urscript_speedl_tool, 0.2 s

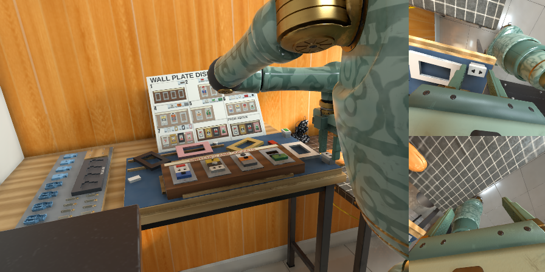R 694 294 825, 0 100 0, 99 0 -12, 110. L 330 354 750, -1 100 0, 25 0 -97, 48. Base. Camera 408, -3 34 94, 100 8 0

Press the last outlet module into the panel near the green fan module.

speedl(in_tool([0.000, 0.000, 0.000, 0.00, 0.00, 0.00]), a=5) # right
rq_move(0) # right
speedl(in_tool([0.002, -0.002, 0.011, 0.00, 0.00, 0.00]), a=5) # left
rq_move(145) # left
set_base([0.000, 0.000, 0.00])
